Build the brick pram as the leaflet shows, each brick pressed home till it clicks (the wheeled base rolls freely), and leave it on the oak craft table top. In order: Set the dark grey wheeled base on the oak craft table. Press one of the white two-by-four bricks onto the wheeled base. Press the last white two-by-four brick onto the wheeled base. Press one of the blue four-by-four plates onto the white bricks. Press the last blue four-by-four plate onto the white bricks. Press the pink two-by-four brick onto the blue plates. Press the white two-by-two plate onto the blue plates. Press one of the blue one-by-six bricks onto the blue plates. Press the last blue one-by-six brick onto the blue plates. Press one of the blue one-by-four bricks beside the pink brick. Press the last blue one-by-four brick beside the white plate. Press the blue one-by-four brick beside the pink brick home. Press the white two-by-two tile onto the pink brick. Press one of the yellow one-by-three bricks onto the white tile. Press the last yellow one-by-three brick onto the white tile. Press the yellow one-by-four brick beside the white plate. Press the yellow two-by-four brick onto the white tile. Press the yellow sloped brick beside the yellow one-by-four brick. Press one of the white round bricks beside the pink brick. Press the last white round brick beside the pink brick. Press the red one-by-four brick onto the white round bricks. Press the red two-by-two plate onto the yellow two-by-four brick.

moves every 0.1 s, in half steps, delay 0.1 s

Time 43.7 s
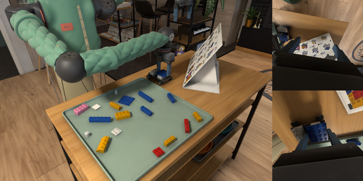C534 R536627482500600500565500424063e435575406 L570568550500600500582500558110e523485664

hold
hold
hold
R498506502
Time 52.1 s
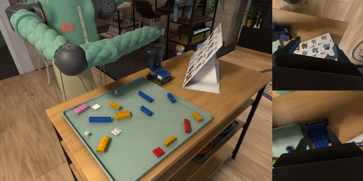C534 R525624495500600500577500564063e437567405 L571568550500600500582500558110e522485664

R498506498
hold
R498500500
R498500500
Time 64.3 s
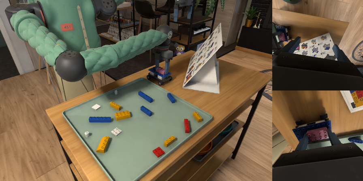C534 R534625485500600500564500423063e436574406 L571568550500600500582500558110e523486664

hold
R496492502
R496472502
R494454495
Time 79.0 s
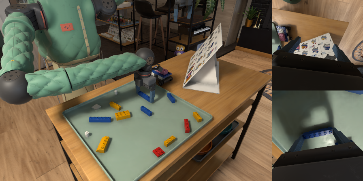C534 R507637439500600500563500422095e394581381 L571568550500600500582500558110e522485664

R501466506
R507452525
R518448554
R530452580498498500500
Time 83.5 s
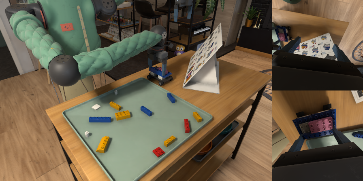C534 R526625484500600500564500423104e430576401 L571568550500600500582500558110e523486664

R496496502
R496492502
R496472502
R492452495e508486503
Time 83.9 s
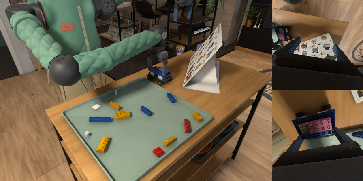C534 R526624484500600500564500423105e430576401 L571568550500600500582500558110e522485664

R473452471500492500500
R450468444500482500500
R436484423500478500500
R430500420500478500500
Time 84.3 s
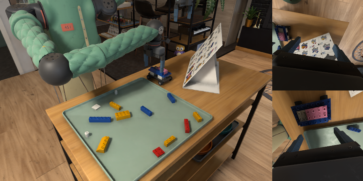C534 R520616476501600500570500429105e424572396 L571568550500600500582500558110e522485664

R429508416500476502500
R428510418500476502500
R428510418500476500500
R430510418500476500503
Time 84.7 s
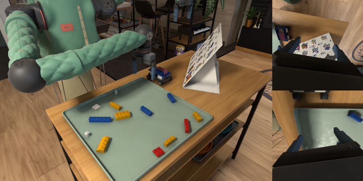C534 R505618458500600500582500442105e406571384 L571568550500600500582500558110e522485664

R430510418500478500500
R430510418500478500500
R428510418500478500500
R430508420500476502500
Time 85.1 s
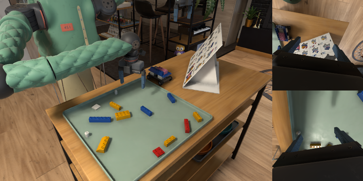C534 R490621440501600500590500457108e384571376 L571568550500600500582500558110e522485664

R430510418498476502500
R430510418498478500500
R430510420500478500500
R428510418500476500500
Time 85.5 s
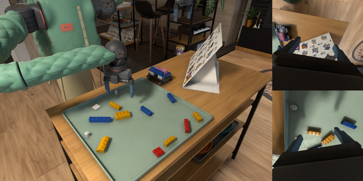C534 R476623422501600500596499473108e363570371 L571568550500600500582500558110e522486664

R432510422500478500500
R436510425500480500500
R445510436500482502500
R455512451500486502500
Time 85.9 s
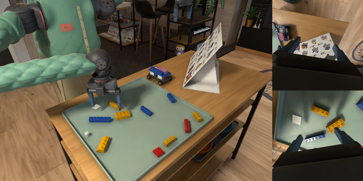C534 R462626406501600500599499489108e342569370 L571568550500600500582500558110e522486665

R469514467500490500500
R482512482500494500500
R491506491
hold
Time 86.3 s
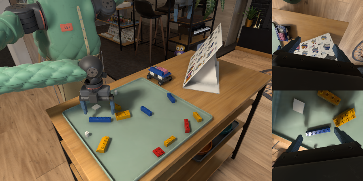C534 R457629399500600500600500496108e334569370 L571568550500600500582500558110e522486664

hold
hold
R498518500
R498536498
R498538498
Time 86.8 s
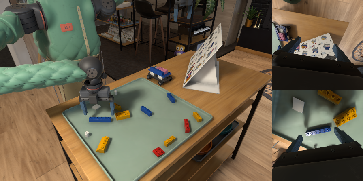C534 R457630399500600500600500496108e334570370 L571568550500600500582500558110e522486664

R498528500
R498516502
hold
hold
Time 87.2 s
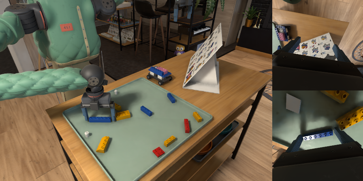C534 R457637399500600500600500496108e334574371 L571568550500600500582500558110e522486664

R498496502500500500460
R498496500500500500460
R498498500500500500460
R496498500500500498460
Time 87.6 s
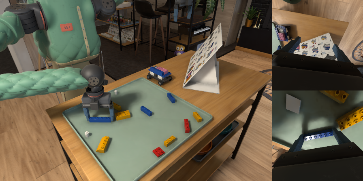C534 R457637399500600500600500496095e334573371 L571568550500600500582500558110e522486664

R496494502500500498490
R498474502500500500490
R502450504500502500490
R520440524498508500500e537476494
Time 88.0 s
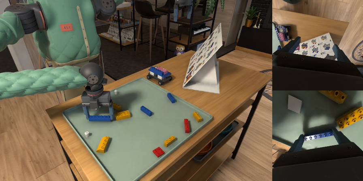C534 R457634399500600500600500496094e334573371 L571568550500600500582500558110e522486664

R541444551500514500500e565478493
R561458571500518500500
R568476582500520500500
R568486582500522500500
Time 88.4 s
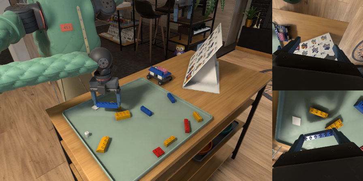C534 R467624410500600500599500485094e345568370 L571568550500600500582500558110e522486664

R568486584500522500500
R569486586500520498500
R568486584500520498500
R569486586500522498500
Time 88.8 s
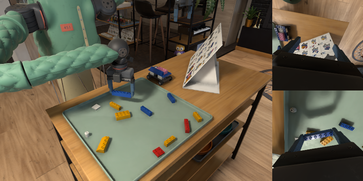C534 R482622428500600500595500470094e366570372 L571568550500600500582500558110e522486664

R569486584500520500500
R570486582500520500500
R569486586500522498500
R569486586500522498500
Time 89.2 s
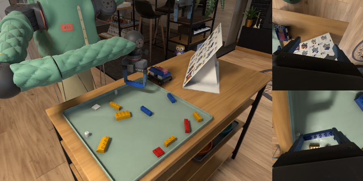C534 R497619446499600500589500455094e389571377 L571568550500600500582500558110e522486664

R568486584500520498500
R570484582500520498500
R570486582500520498500
R569486586500522500500
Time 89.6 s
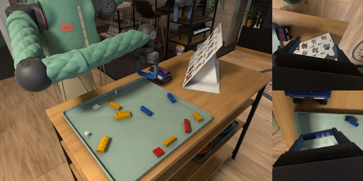C534 R513617464500600500581500441094e410572387 L571568550500600500582500558110e522486664

R568488584500522500500
R568488584500520498500
R564490579500518498500
R553494566500516498500
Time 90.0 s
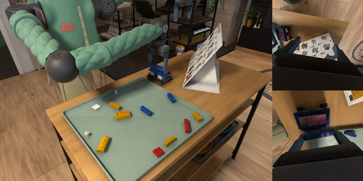C534 R528615482500600500571500430094e429571400 L571568550500600500582500558110e522485664

R544498555500514498500
R526506535500510498500
R512512519
R503508508500502498500
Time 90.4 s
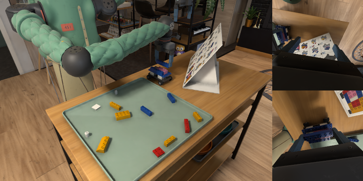C534 R536616492500600500564500423094e440571409 L571568550500600500582500558110e522485664

hold
hold
R496506502
R494516503500498500500
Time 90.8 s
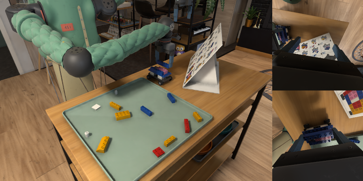C534 R537617493501600500564500423094e441572410 L571568550500600500582500558110e522485664

R494520503
R496516502
R496512500
R496506500
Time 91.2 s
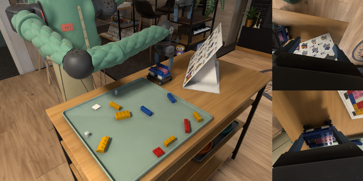C534 R536622493500600500565500424094e441574410 L571568550500600500582500558110e522485664

R496504500
R496502502
R496502500
R498502500
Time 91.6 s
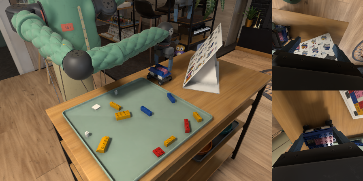C534 R536623493500600500564500424094e440575410 L571568550500600500582500558110e522485664

hold
R496500500
R498502502
hold
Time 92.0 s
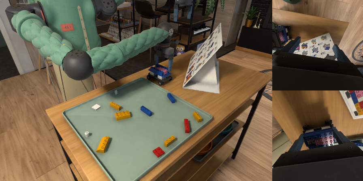C534 R536623493501600500565500424094e440575410 L571568550500600500582500558110e522485664

R498508502
R498516500
R498520500
R498520500
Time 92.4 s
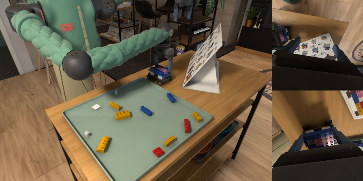C534 R536624493500600500565500424095e440575411 L571568550500600500582500558110e522485664

hold
hold
hold
hold
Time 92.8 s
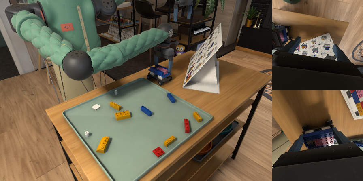C534 R536625493500600500565500424095e440576411 L571568550500600500582500558110e523486664

hold
hold
R498506500
R498498500500500500514
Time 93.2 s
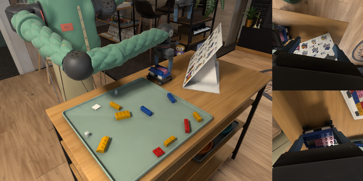C534 R536625493500600500565500424094e440576411 L571568550500600500582500558110e523486664

R498496500500500500510
hold
R496496502
R496492502
